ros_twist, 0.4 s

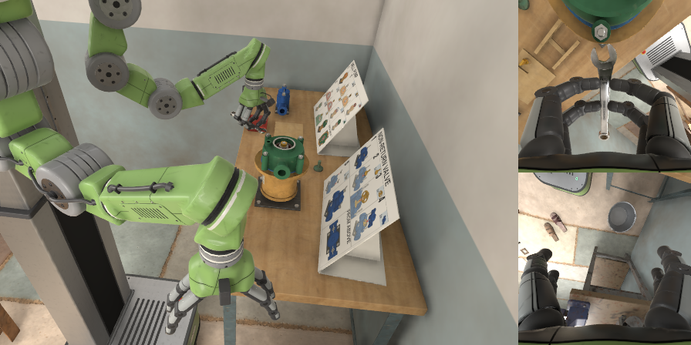R 445 -360 307, 0 -1 -100, 96 28 0, 126, tips 18 -82 142, 18 82 142, -18 82 142, -18 -82 142. L 402 385 212, -1 0 -100, -65 -76 1, 9, tips 18 13 129, 18 -12 131, -18 -12 130, -18 12 130. Base. Camera 511 -654 836, -6 78 -62, 99 11 5

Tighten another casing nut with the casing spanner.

right_twist: {linear: {x: 0.000, y: 0.000, z: 0.000}, angular: {x: 0.00, y: 0.00, z: 0.00}}
right_gripper: {position: 0.126}
right_thumb: {thumb_x: 0.000, thumb_y: 0.000, thumb_z: 0.000}
right_index: {index_x: 0.000, index_y: 0.000, index_z: 0.000}
right_middle: {middle_x: 0.000, middle_y: 0.000, middle_z: 0.000}
right_ring: {ring_x: 0.000, ring_y: 0.000, ring_z: 0.000}
left_twist: {linear: {x: 0.003, y: -0.003, z: -0.010}, angular: {x: 0.00, y: 0.00, z: 0.00}}
left_gripper: {position: 0.000}
left_thumb: {thumb_x: 0.000, thumb_y: 0.000, thumb_z: 0.000}
left_index: {index_x: 0.000, index_y: 0.002, index_z: -0.003}
left_middle: {middle_x: 0.000, middle_y: 0.000, middle_z: 0.000}
left_ring: {ring_x: 0.000, ring_y: -0.001, ring_z: -0.002}
cmd_vel: {linear: {x: 0.000, y: 0.000}, angular: {z: 0.000}}
